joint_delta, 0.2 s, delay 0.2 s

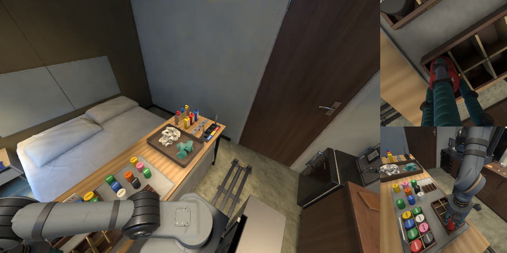R joints -36 -14 57 86 -12 43 28, 465 415 111, 0 -1 -100, 18 -98 1, 50. Torso joints 847. Base. Camera -8 101 910, 46 -61 -65, -79 -61 0

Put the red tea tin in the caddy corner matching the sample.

R500500543492511456513491 B500500500
